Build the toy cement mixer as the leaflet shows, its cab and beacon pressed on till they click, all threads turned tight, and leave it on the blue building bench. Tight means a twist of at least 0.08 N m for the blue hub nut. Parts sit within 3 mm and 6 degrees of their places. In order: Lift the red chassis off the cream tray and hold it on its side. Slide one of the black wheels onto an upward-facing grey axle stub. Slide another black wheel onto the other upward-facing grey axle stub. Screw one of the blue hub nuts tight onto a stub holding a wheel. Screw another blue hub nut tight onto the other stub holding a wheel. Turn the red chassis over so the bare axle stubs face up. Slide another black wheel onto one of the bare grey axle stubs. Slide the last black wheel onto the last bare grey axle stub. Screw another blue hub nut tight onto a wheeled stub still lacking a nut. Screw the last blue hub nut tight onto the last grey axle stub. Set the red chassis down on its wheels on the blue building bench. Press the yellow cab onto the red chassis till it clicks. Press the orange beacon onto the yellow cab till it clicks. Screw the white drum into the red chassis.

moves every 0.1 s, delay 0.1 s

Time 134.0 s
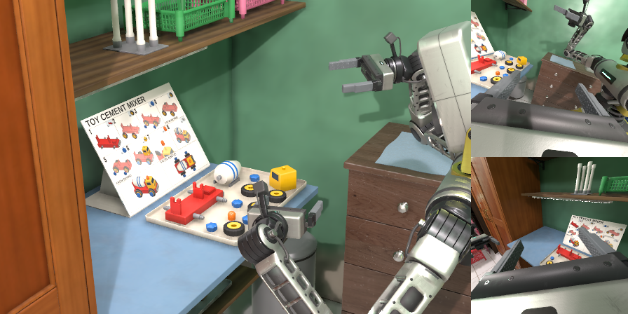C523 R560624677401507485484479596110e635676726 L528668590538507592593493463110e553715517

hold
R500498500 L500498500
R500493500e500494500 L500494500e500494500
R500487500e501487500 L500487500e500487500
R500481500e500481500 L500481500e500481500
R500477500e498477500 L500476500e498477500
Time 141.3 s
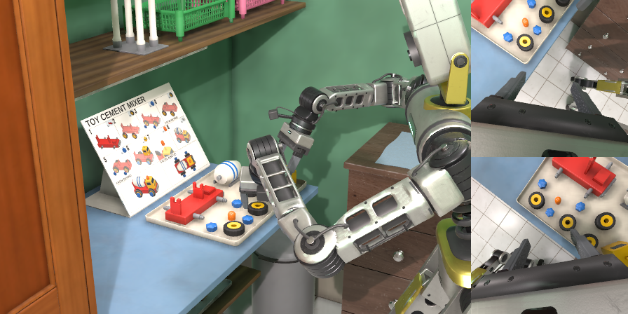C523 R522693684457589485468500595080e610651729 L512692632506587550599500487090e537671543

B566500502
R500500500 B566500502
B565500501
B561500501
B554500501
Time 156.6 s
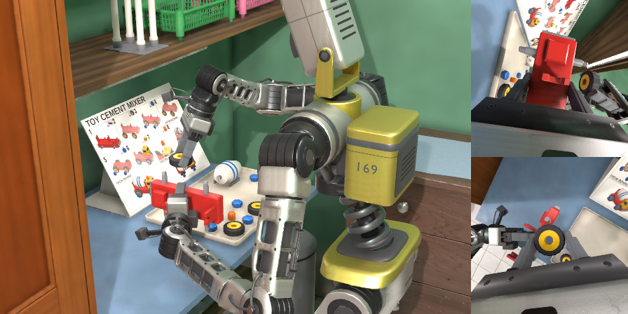C523 R462668650462592491478500598057e521648708 L463691643501500600500400500070e511698535

hold
R499500500
R494501499
R487501497
R481502496
R479502495
R483504496500500501500
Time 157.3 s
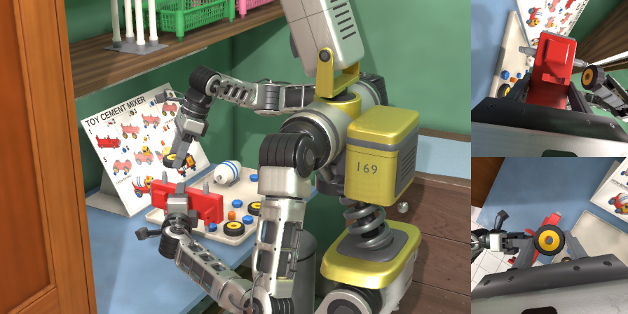C523 R457669649462592491478500598057e519647705 L463691643501500600500400500070e511698535

R489506498
R495506499
R498505499
R500505500
R500505500
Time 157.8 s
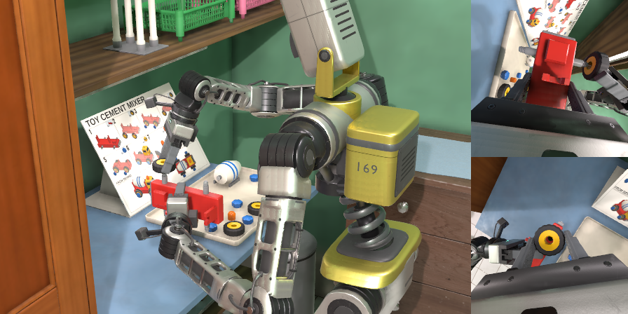C523 R452672648462592491478500598057e518648703 L463691643501500600500400500070e511698535

R500506500
R500508500
R501510500
R501511500
R500511500
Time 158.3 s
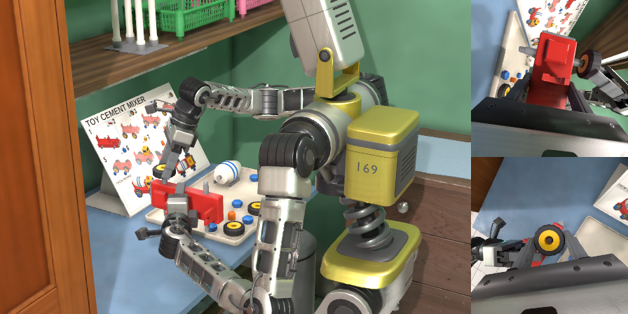C523 R452676648462592491478500598057e518650703 L463691643501500600500400500070e511698535

R500509500
R500507500
R500505500
R500503500
hold
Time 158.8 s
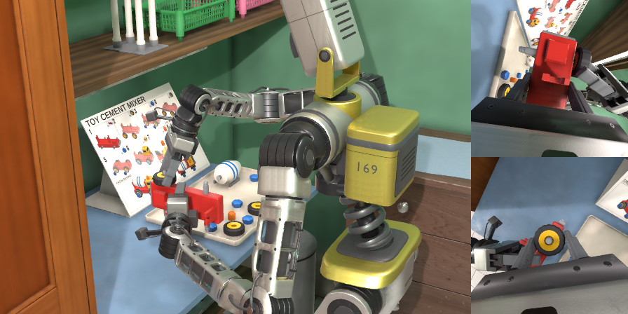C523 R452680648462592491478500598057e519652703 L463691643501500600500400500070e511698535

hold
R500500500500500500510
R500500500500500500507
R500499500
R501490501
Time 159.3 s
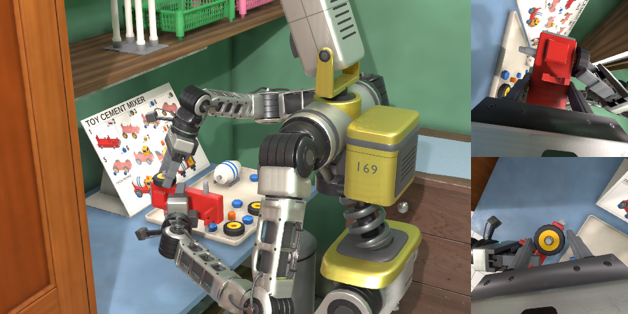C523 R452680648462592491478500598064e519652703 L463691643501500600500400500070e511698535

R504483503
R517488513
R530500525500501499500
R539509531500502498500
R541514532501501498510
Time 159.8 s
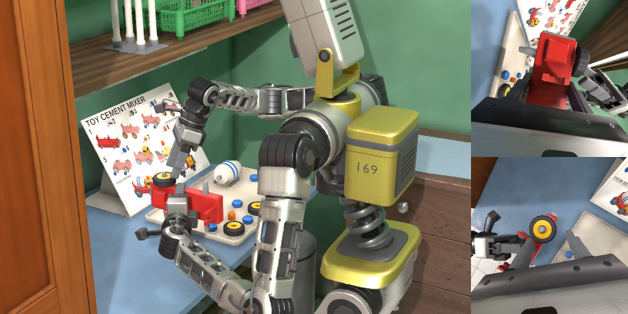C523 R459676653462592491479500598064e524651709 L463691643501500600500400500070e511698535

R541516532501501498500
R541517533
R541517533500502499500
R541517533500502498500
R541518532
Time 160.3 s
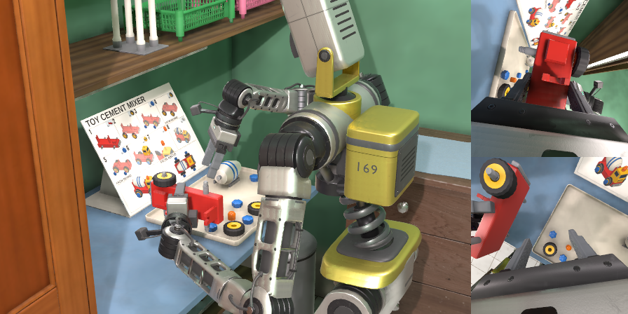C523 R480684670463593493481500598074e546656725 L463691643501500600500400500070e511698535

R540519532500501498500
R538523531
R536528529501501498500
R531535525501502498500
R526541520
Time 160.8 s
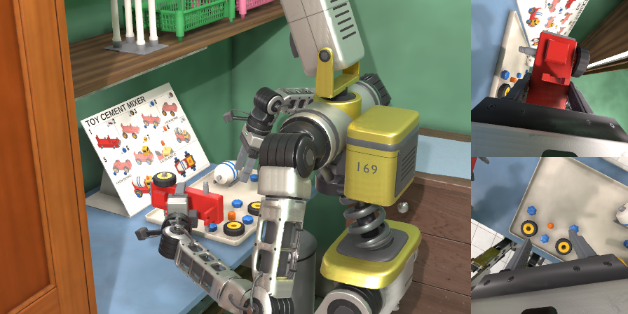C523 R501696687466594494483500599074e577655733 L463691643501500600500400500070e511698535

R520541515500501499500
R515537512500501499500
R508529507
R503519502
R500510500
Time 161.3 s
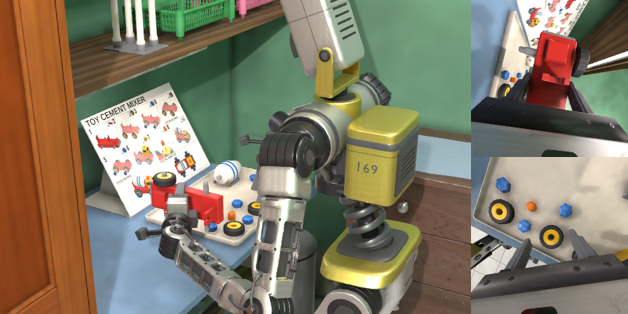C523 R511716694467594495485500599074e592655732 L463691643501500600500400500070e511698535

R500503500
hold
hold
R500505500
R500510500
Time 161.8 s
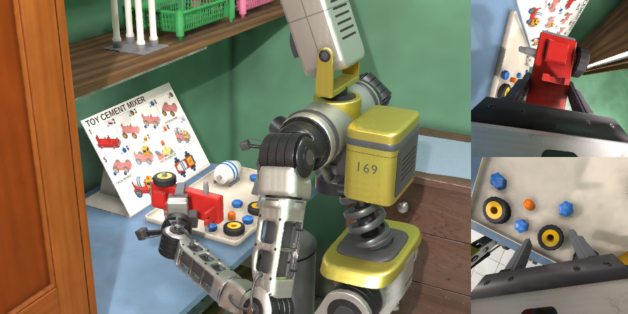C523 R511718694467594495485500599074e592656731 L463691643501500600500400500070e511698535

R500514500
R500515500
R501512500
R501508500
hold
